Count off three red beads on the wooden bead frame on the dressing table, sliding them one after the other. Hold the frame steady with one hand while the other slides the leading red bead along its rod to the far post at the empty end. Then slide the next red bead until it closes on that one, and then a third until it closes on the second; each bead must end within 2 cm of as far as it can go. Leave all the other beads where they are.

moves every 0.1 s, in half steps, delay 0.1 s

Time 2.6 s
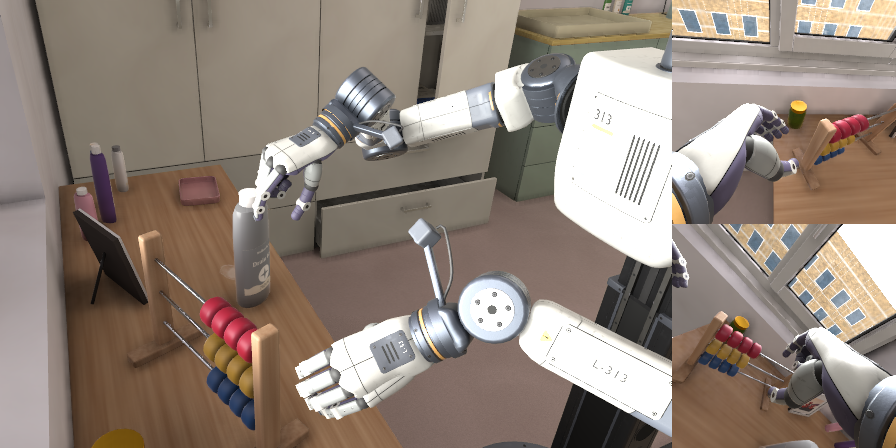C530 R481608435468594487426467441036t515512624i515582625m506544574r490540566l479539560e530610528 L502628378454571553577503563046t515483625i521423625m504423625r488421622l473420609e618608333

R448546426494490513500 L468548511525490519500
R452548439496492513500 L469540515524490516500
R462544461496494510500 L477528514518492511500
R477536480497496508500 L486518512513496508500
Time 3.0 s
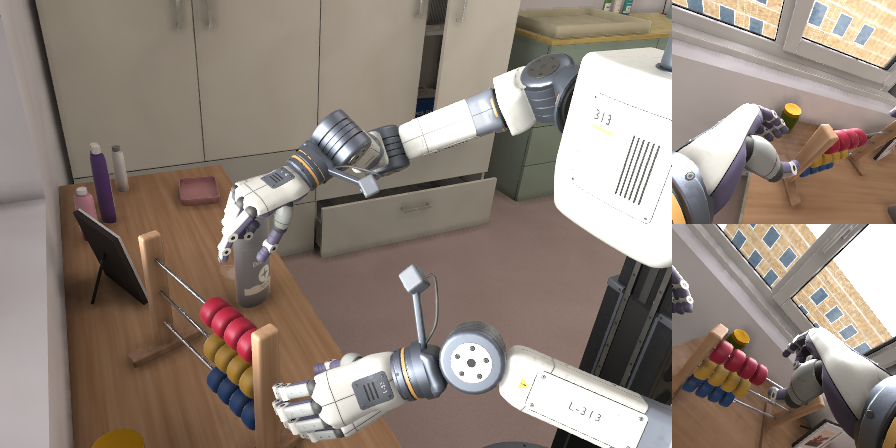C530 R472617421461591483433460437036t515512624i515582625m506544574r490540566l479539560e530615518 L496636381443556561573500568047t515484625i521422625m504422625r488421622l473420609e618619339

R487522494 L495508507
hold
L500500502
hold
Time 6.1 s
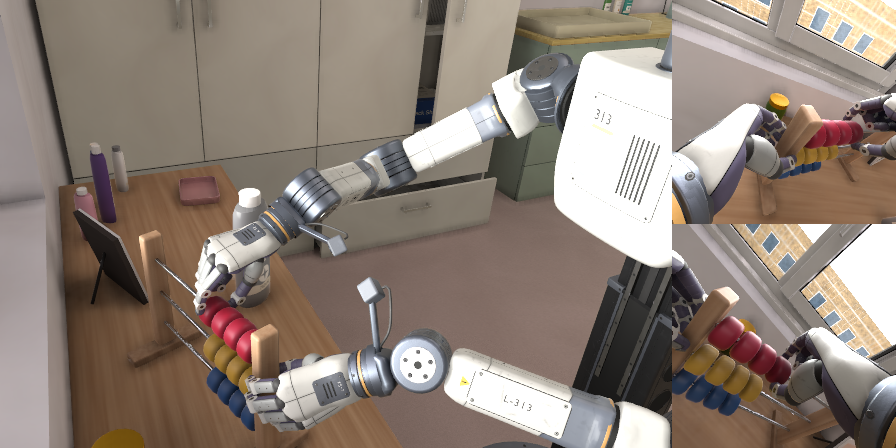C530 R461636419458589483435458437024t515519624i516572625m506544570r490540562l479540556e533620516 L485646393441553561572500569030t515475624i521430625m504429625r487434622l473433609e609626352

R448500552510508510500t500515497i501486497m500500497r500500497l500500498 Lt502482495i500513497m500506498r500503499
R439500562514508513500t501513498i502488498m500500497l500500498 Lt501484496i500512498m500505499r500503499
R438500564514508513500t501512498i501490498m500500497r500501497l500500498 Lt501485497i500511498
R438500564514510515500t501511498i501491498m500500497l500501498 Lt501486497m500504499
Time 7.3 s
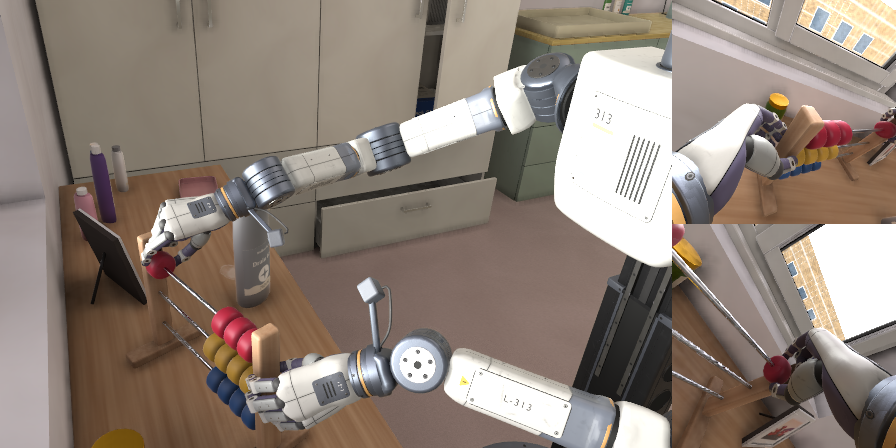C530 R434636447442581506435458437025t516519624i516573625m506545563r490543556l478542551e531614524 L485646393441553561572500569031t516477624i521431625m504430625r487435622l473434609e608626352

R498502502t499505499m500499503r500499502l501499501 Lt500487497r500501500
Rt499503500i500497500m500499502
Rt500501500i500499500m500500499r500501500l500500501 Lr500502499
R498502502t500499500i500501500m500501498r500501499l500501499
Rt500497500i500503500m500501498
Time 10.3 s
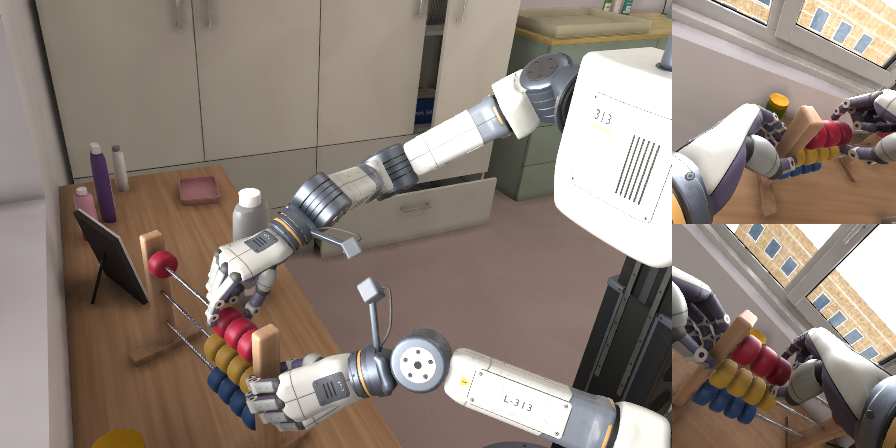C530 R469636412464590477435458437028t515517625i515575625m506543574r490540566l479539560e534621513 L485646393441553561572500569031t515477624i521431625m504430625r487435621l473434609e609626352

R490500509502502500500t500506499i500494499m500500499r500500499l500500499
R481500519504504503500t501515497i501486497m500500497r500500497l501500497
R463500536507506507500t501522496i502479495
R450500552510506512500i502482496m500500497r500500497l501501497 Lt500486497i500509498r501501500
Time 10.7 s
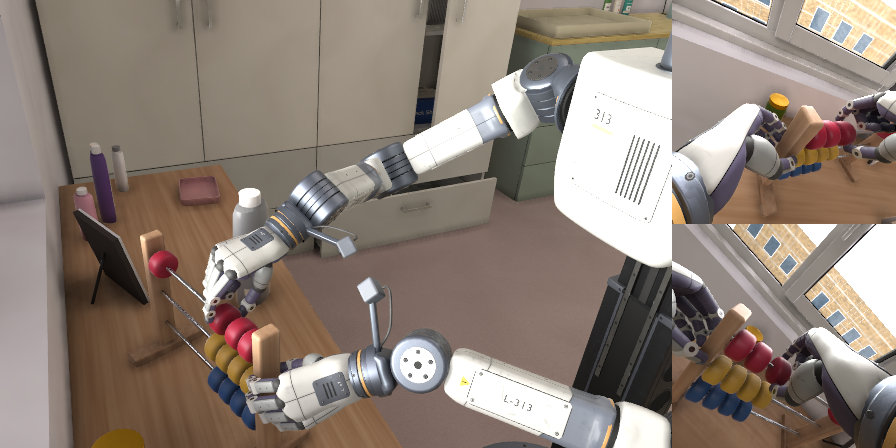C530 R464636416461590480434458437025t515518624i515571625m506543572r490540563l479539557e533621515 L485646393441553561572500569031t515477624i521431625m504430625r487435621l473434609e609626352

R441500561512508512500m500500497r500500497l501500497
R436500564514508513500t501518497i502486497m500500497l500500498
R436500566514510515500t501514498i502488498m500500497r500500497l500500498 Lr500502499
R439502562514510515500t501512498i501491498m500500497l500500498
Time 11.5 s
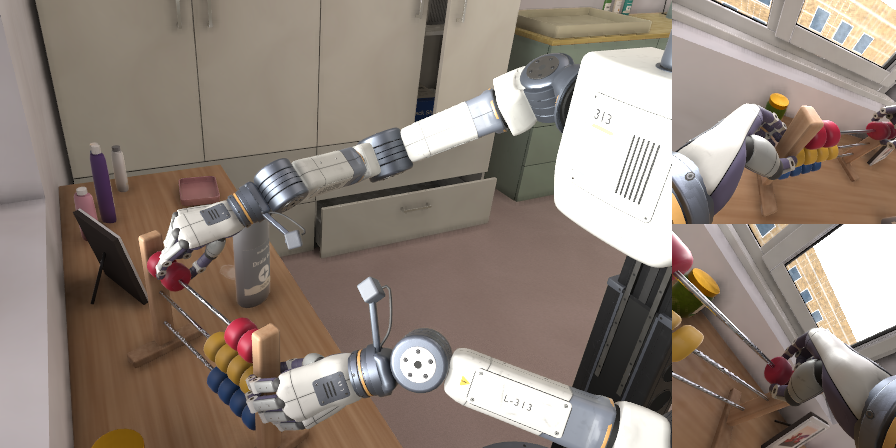C530 R441636441445584500435458437025t514518624i515572625m506544564r490541557l479540552e531615523 L485646393441553561572500569031t515476624i521431625m504430625r487435621l473434609e609626352

R490500509m500501501r500501501
Rt501509499i501493499
Rt500512498i501490498r500501499
Rt499513498i501489498m500500499l500500499
Rt500509499i501492499
R498500502t500503500i501498500r500500501
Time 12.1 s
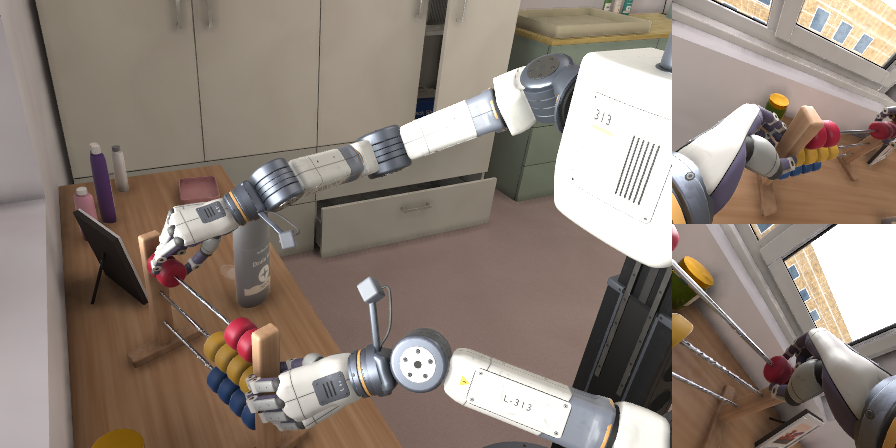C530 R440636442444583501435457438025t516518624i515571625m506545564r490542557l478541552e531615523 L485646393441553561572500569031t515477624i521431625m504430625r487435621l473434609e608626352

Rt500499500i500501500m500500501l500500501
Rt500497500i500503500
R500502498t500495500i500505500
R503500496t500493500i500509500m500499504r500500502l500500502
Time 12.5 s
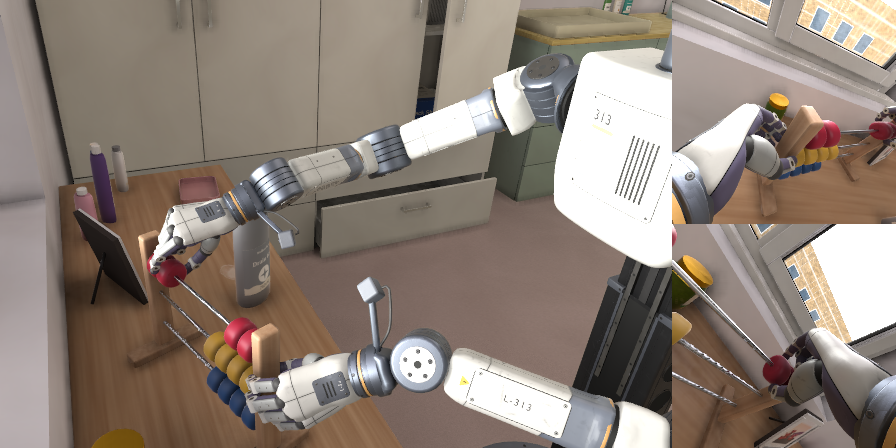C530 R439636442444583501435457438030t516515624i515575625m506545565r490542558l478541553e531615523 L485646393441553561572500569031t515476624i521431625m504430625r487435621l473434609e608626352

R507500493t499496500m500500506r500500503l500500503
R513500486498498498500m500500506r500498506l501498505
R522500475495496495500m500500505
R540498458491494490500l500500502
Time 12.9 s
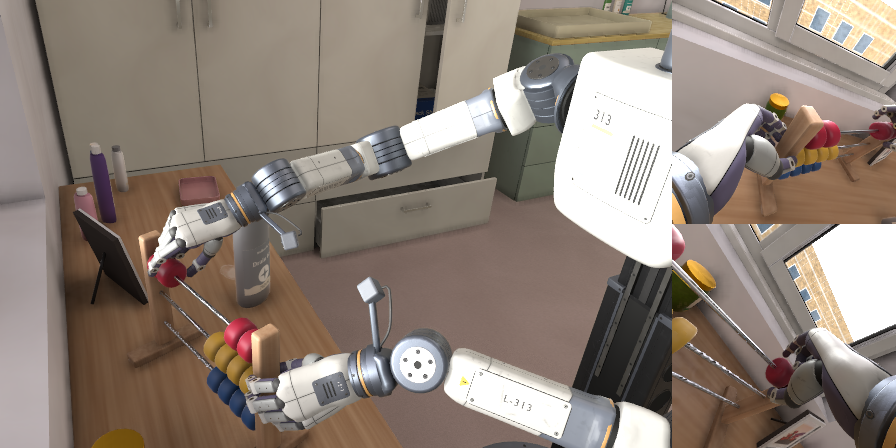C530 R442636439446584499435457437037t515511624i515582625m506544572r490541564l478539558e531615522 L485646393441553561572500569031t515476624i521431625m504430625r487435621l473434609e609626352

R557498443488492488500t500501500r500500502l500500502
R564498432486490487500m500500501
R567500428484490485500r500500501
R567500428484490485500
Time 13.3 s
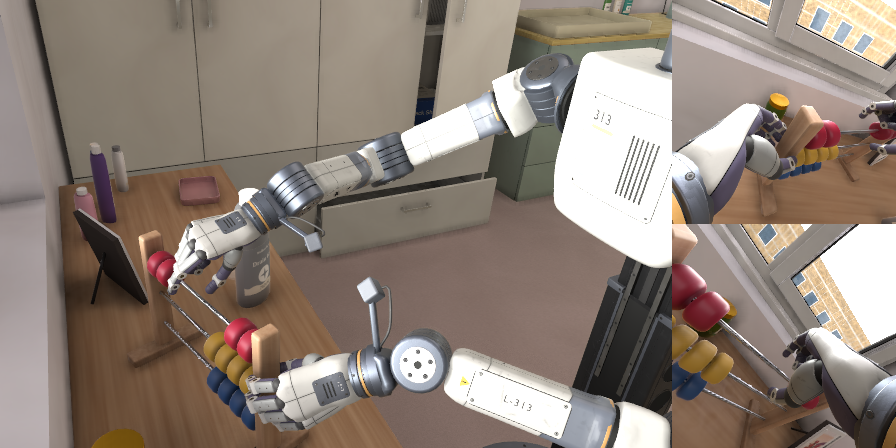C530 R455636425454588488435458437036t515512624i515582625m506544574r490540566l478539559e533619518 L485646393441553561572500569031t515476624i521431625m504430625r487435621l473434609e609626352

R569500429484490485500
R567500430486492485500e505512470 Lt501487497m501502500r500501500
R562500436488492488500
R545498451490492490500
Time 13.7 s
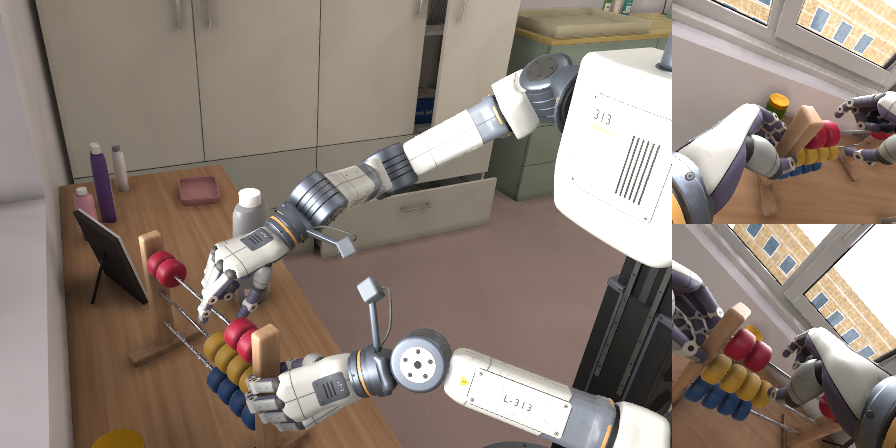C530 R469636411464590476435458437036t515512624i515582625m506544574r490540566l478539559e534622512 L485646393441553561572500569031t515476624i521431625m504430625r487435621l473434609e609626352

R530502469493494493500
R513500486
hold
Lt500488498
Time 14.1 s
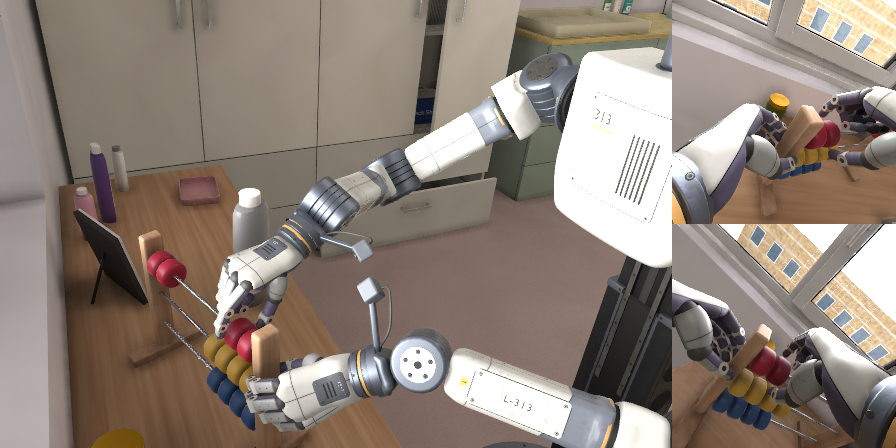C530 R474636406468591473435458437036t515512624i515582625m506544574r490540566l478539559e535623510 L485646393441553561572500569031t515476624i521431625m505430625r487435621l473434609e609626352

hold
Rt500505500i500495500
R500500500 Lt501489497
R502500498i500495500 Lt500490498i500508499
R503500496498500500500t500504500i500495500 Li500508498
Rt500504500
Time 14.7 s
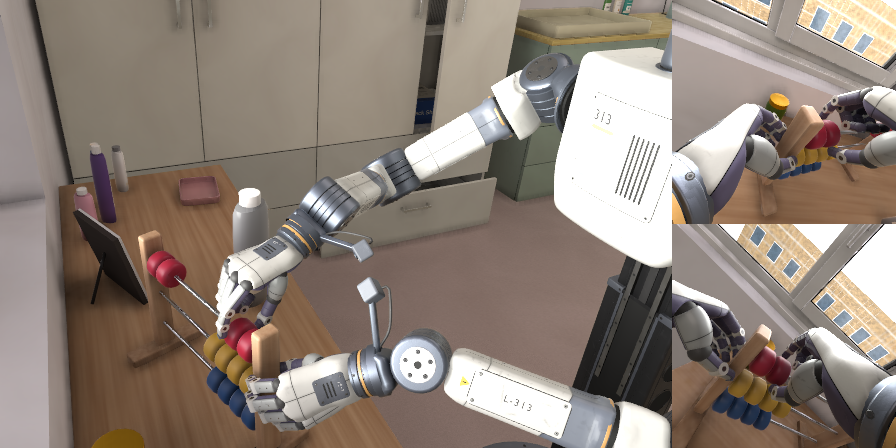C530 R474636406468591473435458437030t515516624i515577625m506544574r490540566l478539559e535623510 L485646393441553561572500569031t515477624i521431626m505430625r487435621l473434609e609626352

Rt500499500i499500500 Lm500501500
R498500502t501507499i501493499m500500499r500500499l501500499
R490500510502502500500t501518496i502483496m500500497r500500497l501500497
R480500521506504503500t502526493i503476493
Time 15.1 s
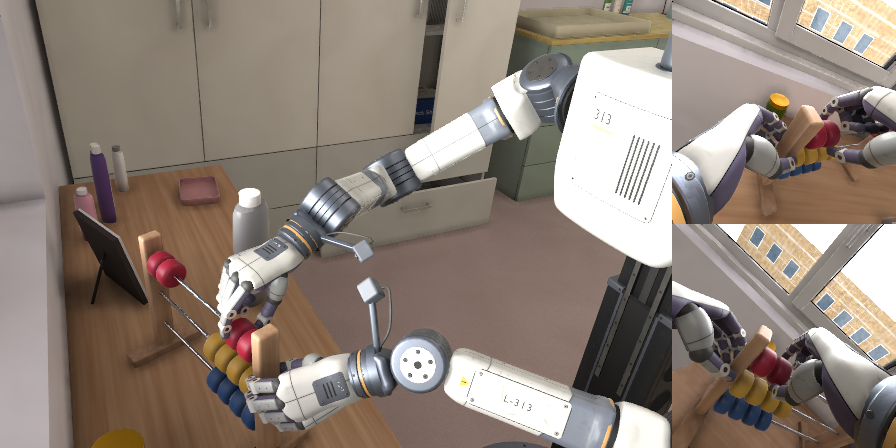C530 R473636406468591472435458437025t515519624i516573625m506544573r490540565l479539558e535623510 L485646393441553561572500569031t515476624i521431625m504430626r487436621l473434609e609626352

R463500538509506508500t501523495i502479495m500500497r500500497l501500497
R450498552510506512500t501522495m500500497r500500497l501500498
R441498561512508512500t501519496i502482496m500500497l500500498
R438500564514510513500t501517497i502485497m500500497r500500497l500500498
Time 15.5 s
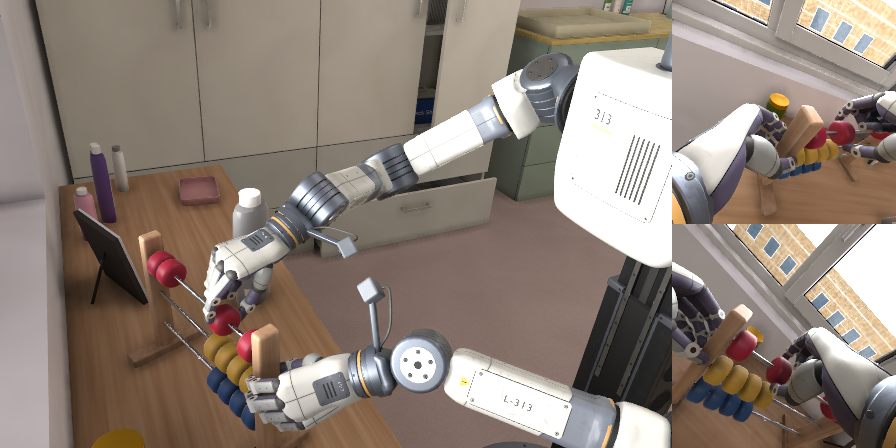C530 R464636417460590481434458438024t515519624i515572625m506544569r490540561l479539555e534621515 L485646393441553561572500569031t515476624i521431625m504429626r487436621l473434609e609626352

R438500564514510513500t501514498i501489498m500500497l500500498
R439500562514508513500t501511498i501491498m500500497r500501497l500501498
R443500557514508513500t501510499i501493499m500500497l500501498e492480523
R453500549510506512500t501509499i501494499m500500497
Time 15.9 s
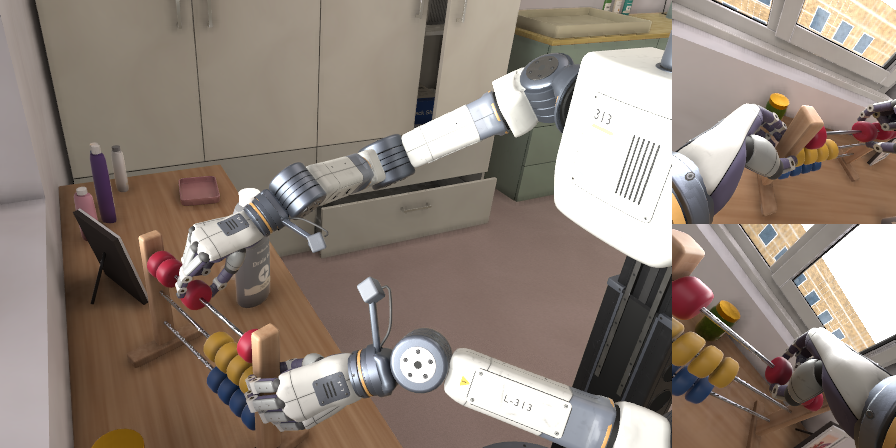C530 R450636430451587492434458437025t515518624i515572625m506544565r490541558l479540552e532617520 L485646393441553561572500569031t515476624i521431625m504429626r487436621l473434609e609626352

R465502537507506507500t501508499m500501498r499501499l500501499
R480502521505504505500
R490500510t501509499r499502499 Lt501490498m500502499r500501500
hold
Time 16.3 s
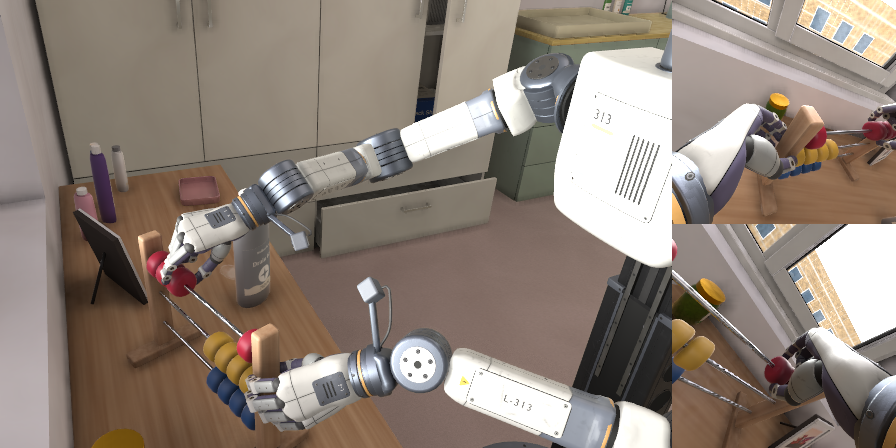C530 R445636436448585497435457437026t516518624i515572625m506545563r490542557l478541551e532616521 L485646393441553561572500569031t515477624i521431625m504430625r487436621l473434609e608626352

Rt500510499i501492499
hold
Rt499507499i500494499 Lt501492499i499506499
Rt500502500i500498500 Lt500497500i500502500m500501500
R498500502t500499500i500501500 Lt500501500i500499500m500499500r500499500l500499500
Rt500497500i500503500 Lt500503500i500497500m500496500r500496500l500496500
R502498498t500495500i500505500 L502500498t500505500i500495500m500494500r500494500l500494500
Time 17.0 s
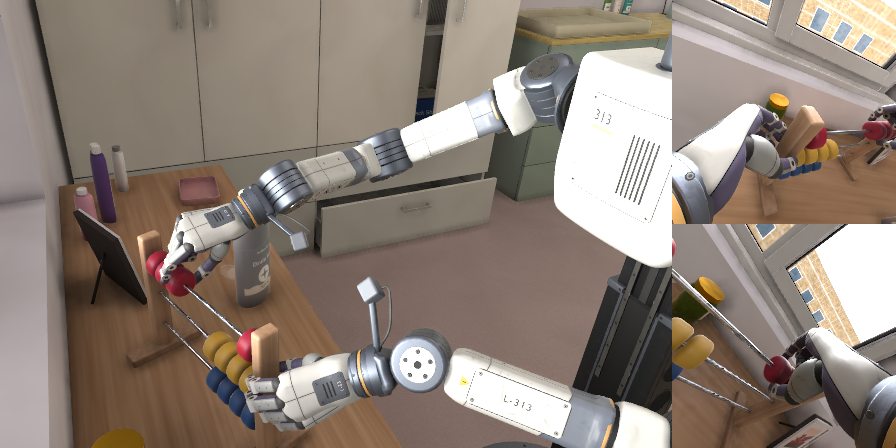C530 R445636436448585497434457438027t516517625i515573625m506545563r490543557l478541551e532616522 L485646393441553561572500569034t515478625i521430626m504429625r487436621l472433609e609626352

R509492497t500487500i500514500m500499505r500498504l500499502 L507494493t500514499i500486500m500487500r500480500l499481500
R513480498t499490500m500498507r500499504l500498505 L513486486t500511500i500488500m500490500l500483500
R522460502m500498508r500499503l500499504 L525474474
R532440501m500500506r501498504 L537462464
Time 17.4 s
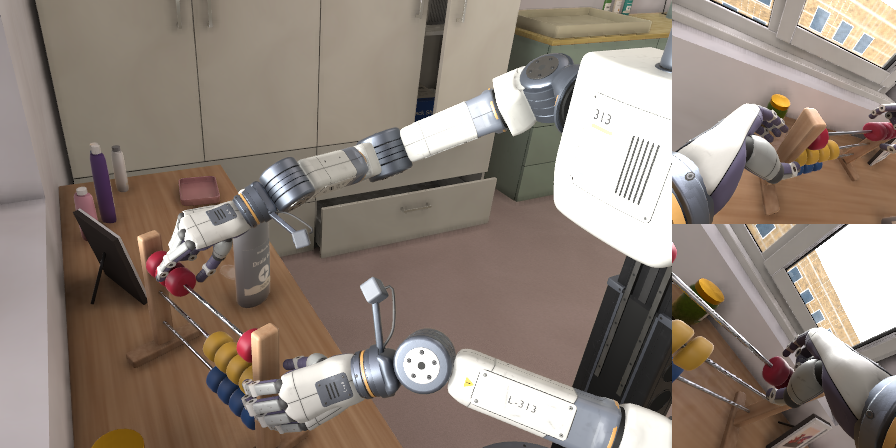C530 R447633436448585497434458438044t516506625i515587625m506543569r490541560l478540555e531615523 L487644391441553561572500569058t515490625i521417626m504417625r487417621l472415609e611625349

R540426501r501498504l501500502 L544450457e539466448
R540422501m500501502 L544444455
R530436501r500500502 L533454463t500499500
R518458501m500500501l500500502 L520470477
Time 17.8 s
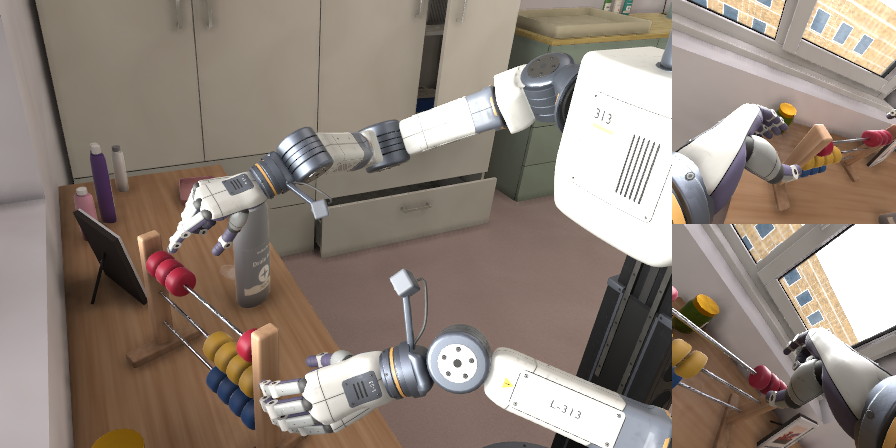C530 R455618436447585497435457438046t515505625i515588625m506544573r491539564l479539557e530611525 L496634382441553561572500569060t515491625i521416626m504416625r487416621l472413609e619619339

R506482501r499501501 L508486491
Rr500501501
Rl500500501 L500500500
Rr500500501
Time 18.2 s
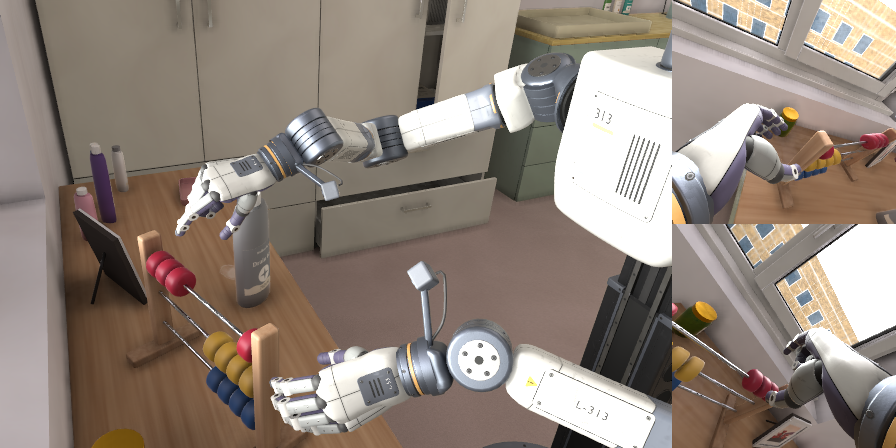C530 R456614437448585497434458438045t515505625i515588625m506543574r490540566l478540559e529610525 L497631380441553561572500569059t515490625i521416626m504416625r487416621l472413609e620617338

hold
hold
hold
hold
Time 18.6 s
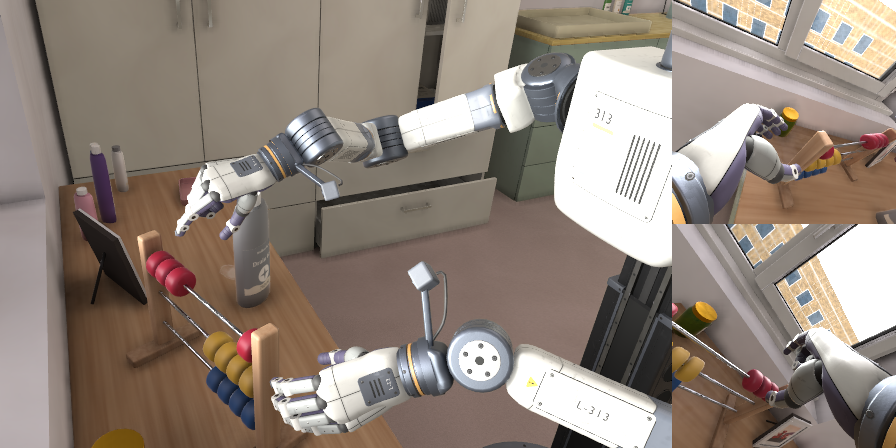C530 R456614437448585497434457438045t515505625i515588625m506543574r490540566l478539559e529610525 L497631380441553561572500569059t515490625i521416626m504416625r487416621l472413609e620617338

hold
hold
hold
hold
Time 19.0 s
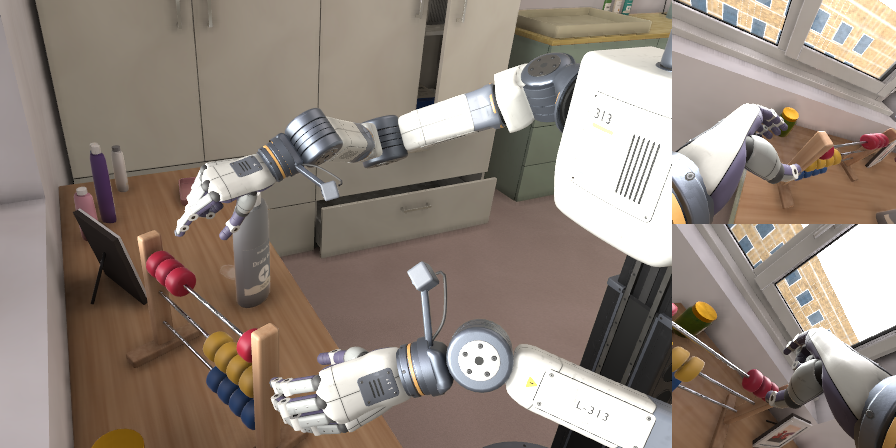C530 R456614437448585497434457438045t515505625i515588625m506543574r490540566l478539559e529610525 L497631380441553561572500569059t515490625i521416626m504416625r487416621l472413609e620617338

hold
hold
hold
hold
